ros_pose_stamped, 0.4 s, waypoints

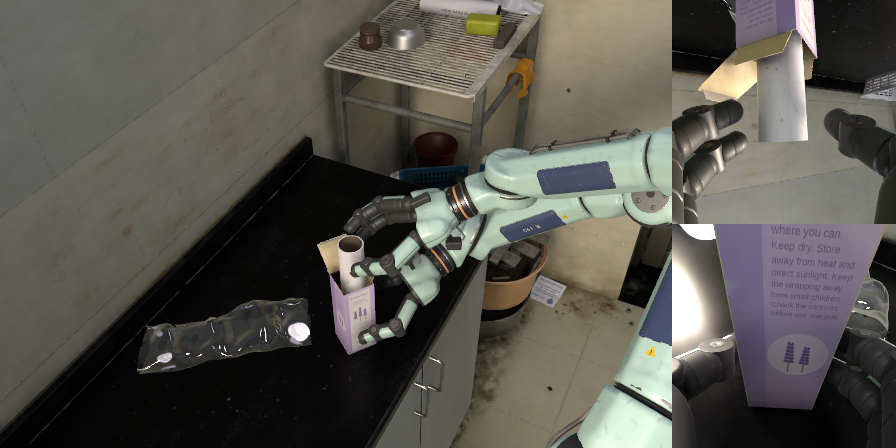R 612 342 53, -16 91 -39, 98 17 0, 59, tips 0 -41 177, 15 40 178, -15 40 178. L 604 331 245, 22 84 -49, -97 25 -1, 68, tips 0 46 177, 15 -44 178, -15 -45 178. Camera -207 534 1041, 74 -15 -66, -25 -97 -7
right_pose: {position: {x: 0.6116, y: 0.3420, z: 0.0533}, orientation: {x: -0.535, y: -0.639, z: -0.355, w: 0.423}}
right_gripper: {position: 0.0586}
right_thumb: {thumb_x: 0.0000, thumb_y: -0.0409, thumb_z: 0.1767}
right_index: {index_x: 0.0152, index_y: 0.0403, index_z: 0.1780}
right_middle: {middle_x: -0.0152, middle_y: 0.0402, middle_z: 0.1780}
left_pose: {position: {x: 0.6040, y: 0.3310, z: 0.2447}, orientation: {x: -0.530, y: 0.680, z: 0.306, w: 0.404}}
left_gripper: {position: 0.0682}
left_thumb: {thumb_x: 0.0000, thumb_y: 0.0462, thumb_z: 0.1765}
left_index: {index_x: 0.0152, index_y: -0.0443, index_z: 0.1781}
left_middle: {middle_x: -0.0152, middle_y: -0.0447, middle_z: 0.1778}

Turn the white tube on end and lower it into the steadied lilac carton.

right_pose: {position: {x: 0.6109, y: 0.3418, z: 0.0535}, orientation: {x: -0.535, y: -0.639, z: -0.355, w: 0.423}}
right_gripper: {position: 0.0725}
right_thumb: {thumb_x: 0.0000, thumb_y: -0.0490, thumb_z: 0.1768}
right_index: {index_x: 0.0152, index_y: 0.0482, index_z: 0.1780}
right_middle: {middle_x: -0.0152, middle_y: 0.0482, middle_z: 0.1780}
left_pose: {position: {x: 0.5928, y: 0.2876, z: 0.2943}, orientation: {x: -0.531, y: 0.679, z: 0.307, w: 0.404}}
left_gripper: {position: 0.0726}
left_thumb: {thumb_x: 0.0000, thumb_y: 0.0487, thumb_z: 0.1766}
left_index: {index_x: 0.0152, index_y: -0.0466, index_z: 0.1782}
left_middle: {middle_x: -0.0152, middle_y: -0.0471, middle_z: 0.1778}
